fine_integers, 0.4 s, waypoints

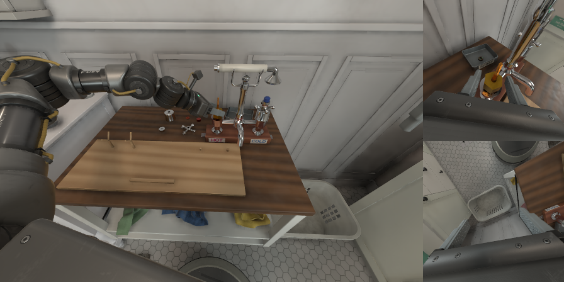R 472 -360 271, 0 0 -100, 0 100 0, 110. L 623 139 138, 59 -60 -54, -71 -70 0, 53. Base. Head 16 44. Camera 129 23 458, 69 20 -70, 27 -96 0
47207,-35969,27135,5,31384,42,11000,62333,13887,13833,22741,-9546,12512,5268,0,0,0,2786,7711

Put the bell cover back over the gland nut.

47187,-36054,27087,5,31381,45,11000,62430,14301,21066,22765,-9525,12525,5268,-16,0,9,2781,7709
